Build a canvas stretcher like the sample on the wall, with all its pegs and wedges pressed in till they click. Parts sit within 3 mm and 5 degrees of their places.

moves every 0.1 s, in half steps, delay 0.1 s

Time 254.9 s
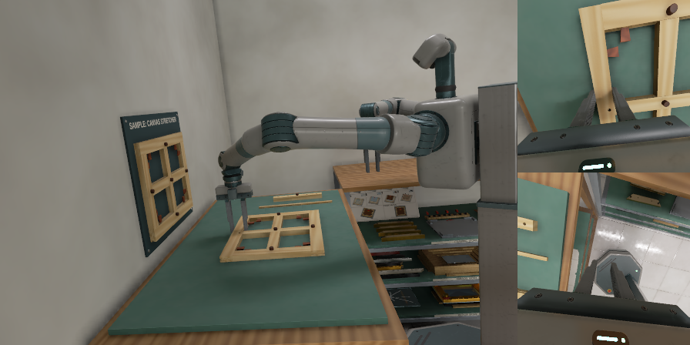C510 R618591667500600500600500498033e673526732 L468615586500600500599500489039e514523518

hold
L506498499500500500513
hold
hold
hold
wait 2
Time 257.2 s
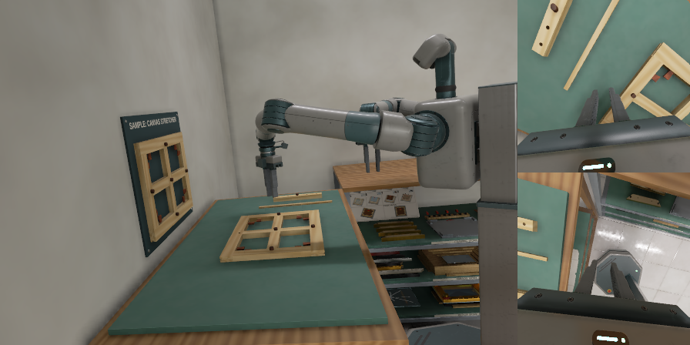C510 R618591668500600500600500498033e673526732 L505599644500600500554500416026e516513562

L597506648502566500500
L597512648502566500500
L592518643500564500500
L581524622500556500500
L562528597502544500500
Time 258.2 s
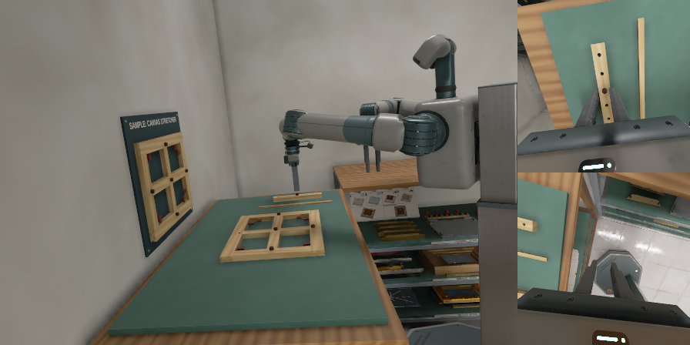C510 R618591668500600500600500498033e673526732 L533607688500600499489499401026e534524604

hold
hold
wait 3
L499498494
L497500494
hold
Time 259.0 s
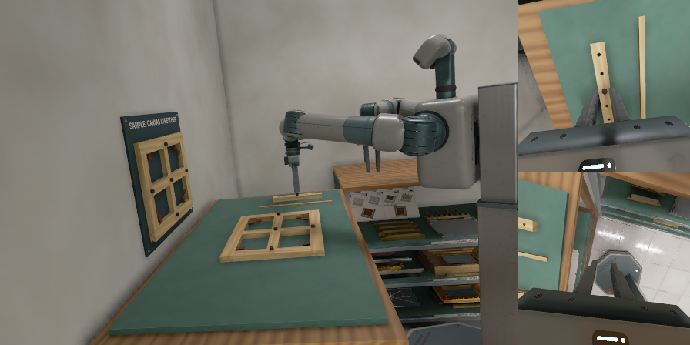C510 R618591668500600500600500498033e673526732 L533608688500600500489500401026e534524604

hold
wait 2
L500502496
L499508494
L499516494
L499520494
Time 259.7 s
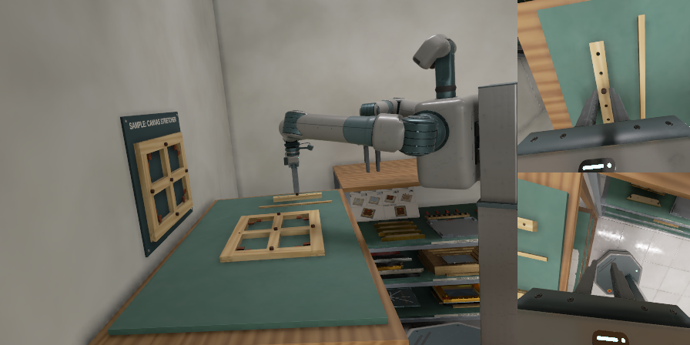C510 R618591668500600500600500498033e673526732 L532609688500600500489500401026e534525604

L500516496
hold
hold
hold
L502498498502500500474
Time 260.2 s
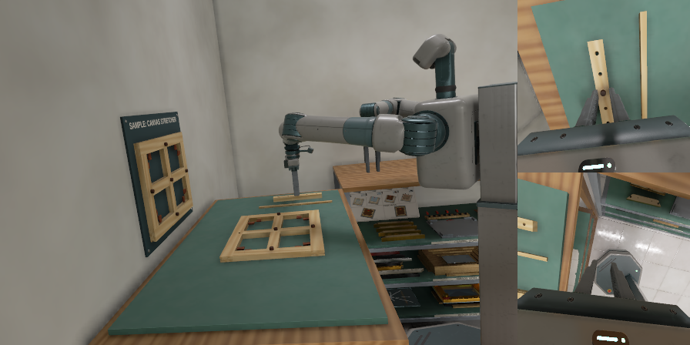C510 R618591668500600500600500498033e673526732 L532612687500600500489500401026e533527604

hold
hold
hold
hold
hold
L500454496
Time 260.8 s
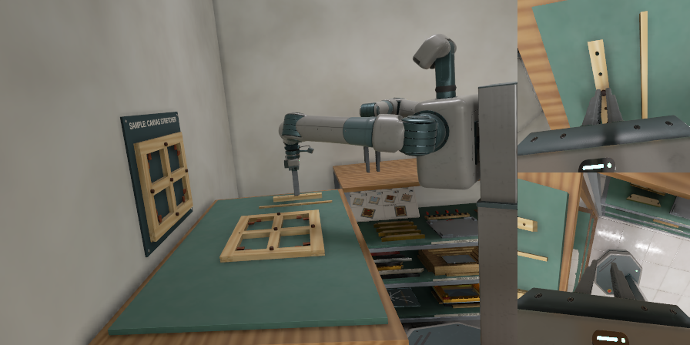C510 R618591668500600500600500498033e673526732 L532612687500600500489500401011e533527603

L497414492
L483400465500500500500e489440471
L468418432
L445448396
L429470370
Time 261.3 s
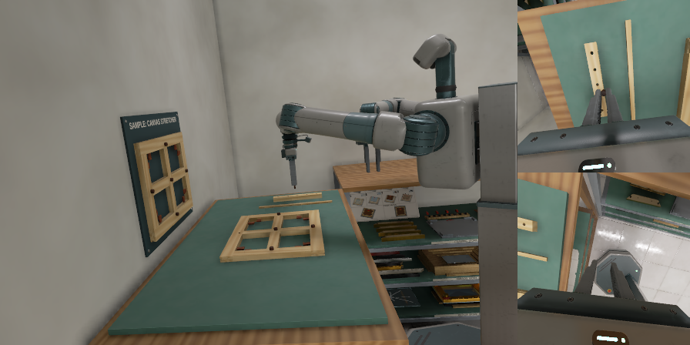C510 R619591668499600500600501498033e673526732 L527597679499600501489501401011e529516594

L419484356
L419490350
L419492350
L421492350
L421494350e469502368
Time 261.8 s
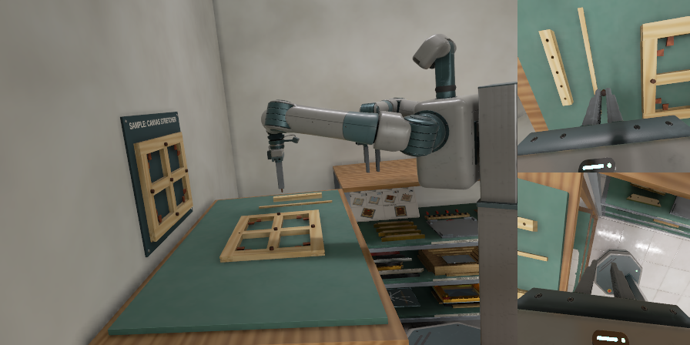C510 R618591668500600500600500498033e673526732 L512594652500600501489501401011e518514570

L419496352e477502370
L419498352
L421500352
L421502352
L421502352
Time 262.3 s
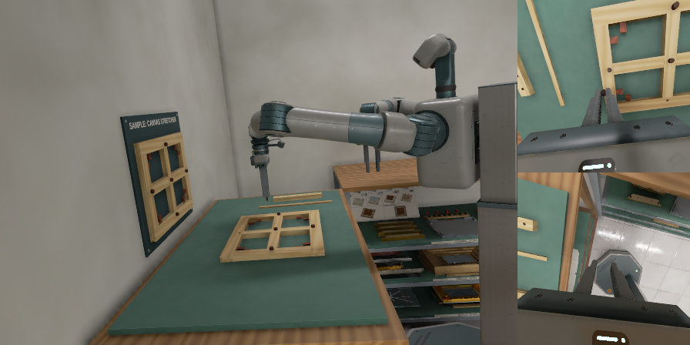C510 R618591668500600500600500498033e673526732 L495594621500600501489501401011e513515541

L419504352e507520389
L421506352e511518397
L421508354
L424512358
L433518375
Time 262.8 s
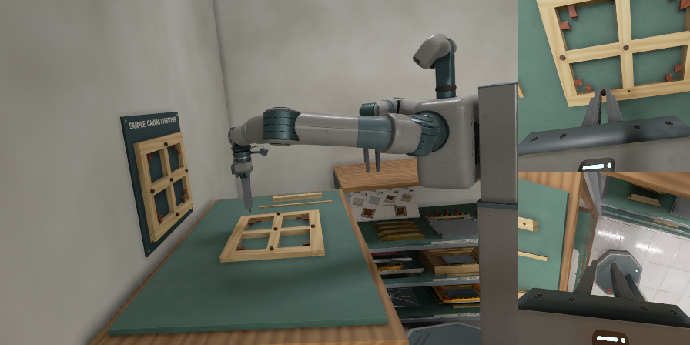C510 R618591667500600500600500498033e673526732 L478596591500600501489501401011e515519516

L449524402
L469526440
L486522473
L497516492
L502510500
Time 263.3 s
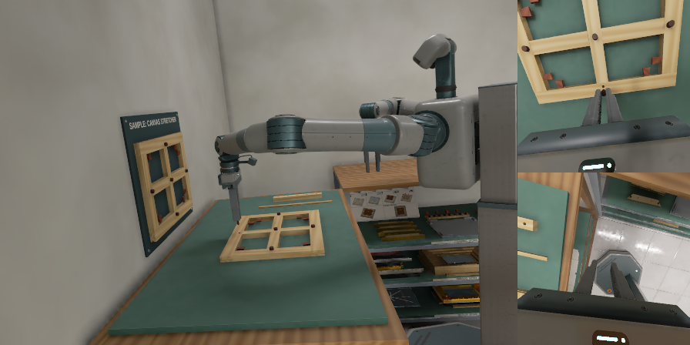C510 R618591667500600500600500498033e673526732 L469601575500600500489500401011e517524505

L504504500
hold
hold
hold
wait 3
L504496504
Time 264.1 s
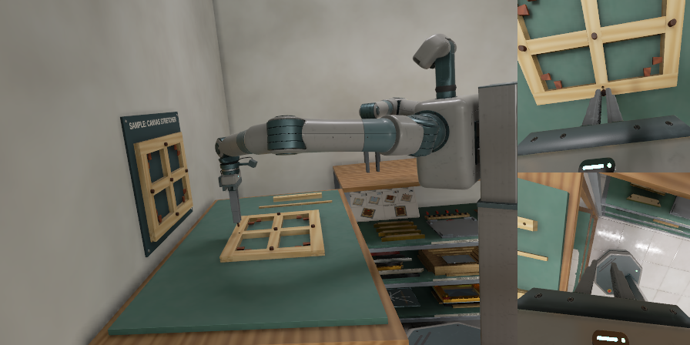C510 R618591667500600500600500498033e673526732 L469602575500600500489500401011e517525505

L504496506
hold
L504496502
hold
hold
hold
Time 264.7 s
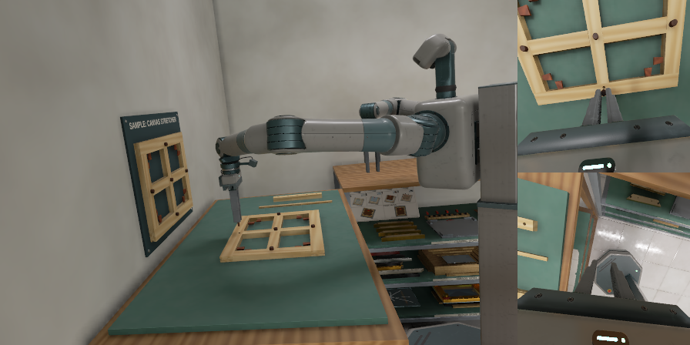C510 R618591667500600500600500498033e673526732 L469602576500600500489500401011e517524505

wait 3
L502510500
L502522500
L502530500
L502528502
L502522502
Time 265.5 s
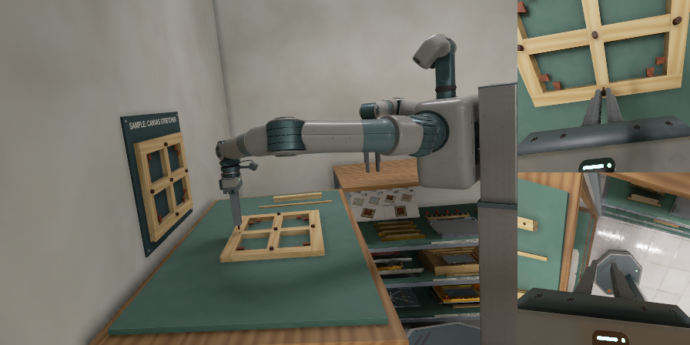C510 R618591667500600500600500498033e673526732 L469606576500600500489500401011e516526505

L502516500
L502510500
L504506500
L504502500
hold
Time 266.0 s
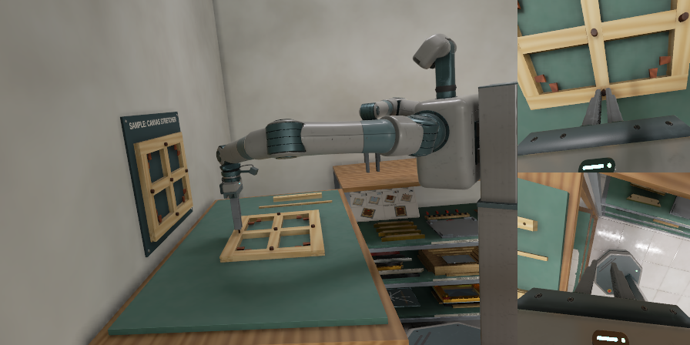C510 R618591667500600501600500498033e673526732 L469609576500600500489500401011e516527506

hold
hold
L502506500e497496510
L502516500
L502524500
L502528500
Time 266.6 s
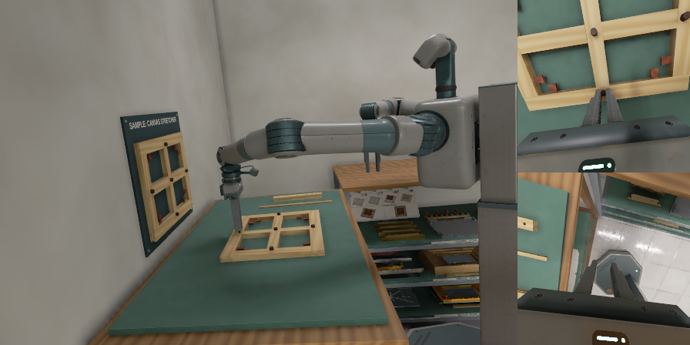C510 R618591667500600500600500498033e673526732 L469611576500600500489500401011e516527506

L502528500
L502530500
hold
hold
hold
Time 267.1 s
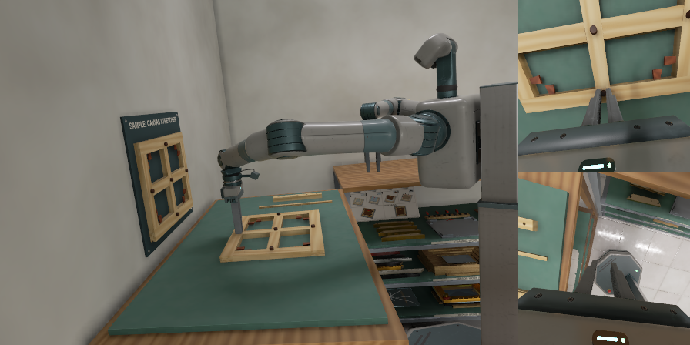C510 R618591667499600500600501498033e673526732 L469613576499600500489500401012e516528506

hold
hold
L502506500
L504498500
L504494500
L504494500500500500514
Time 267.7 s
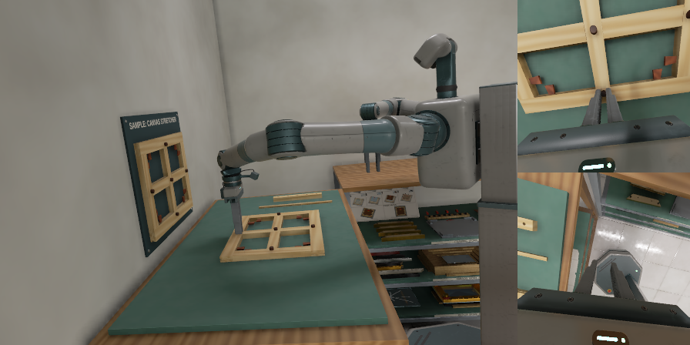C510 R618591667500600500600500498033e673526732 L469613576500600500489500401012e516528507

hold
hold
hold
hold
hold
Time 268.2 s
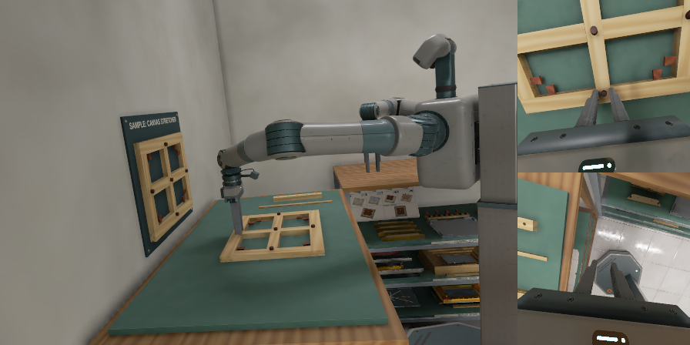C510 R618591667500600501600500498033e673526732 L469613576500600500489500401026e516528506

L502498500
hold
L502498498
hold
hold
L502498500
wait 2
L502478500
L506456499500502500504
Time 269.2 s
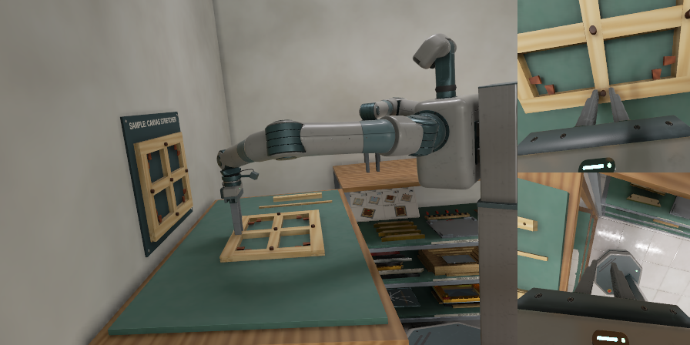C510 R618591667500600500600500498033e673526732 L469613575500600500489500401026e516528506

L520434496500506500500
L539420491500510500500
L557402487500516500500
L571390484500518500500e521466460
L567398482500518500500e519466466
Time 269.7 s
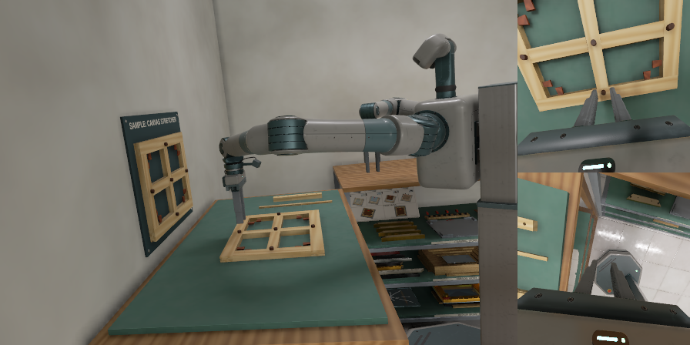C510 R618591667500600500600500498033e673526732 L473600574500600500484500401030e518524501

L555416485500516500500e516472475
L535448491e507486489
hold
L508490499
hold
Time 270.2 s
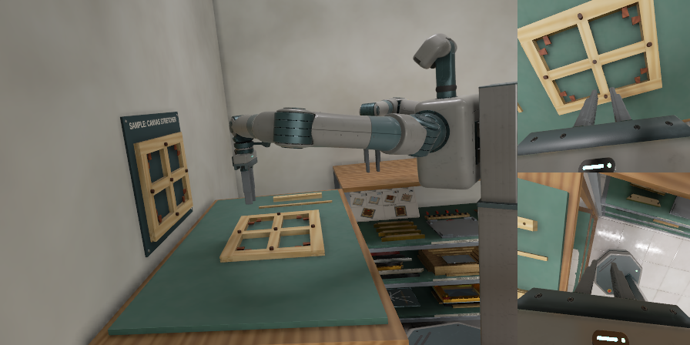C510 R618591667500600500600500498033e673526732 L483585572499600501475500403030e521520495

hold
hold
hold
hold
hold
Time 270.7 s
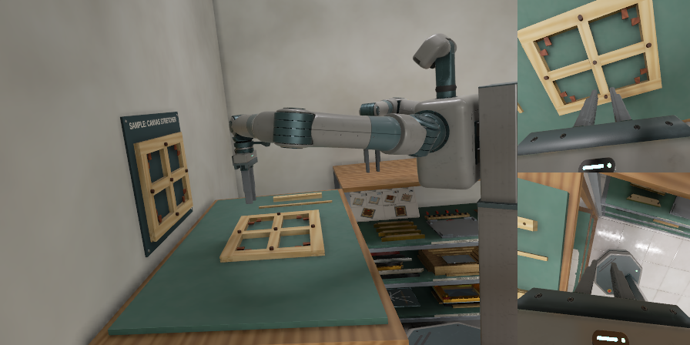C510 R618591667500600500600500498033e673526732 L483585572500600500474500403030e521519495

hold
hold
hold
hold
hold
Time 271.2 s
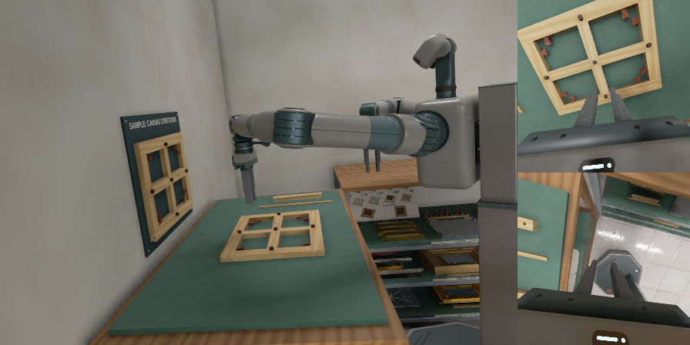C510 R618591667500600500600500498033e673526732 L483585572500600500474500403030e521519495

done
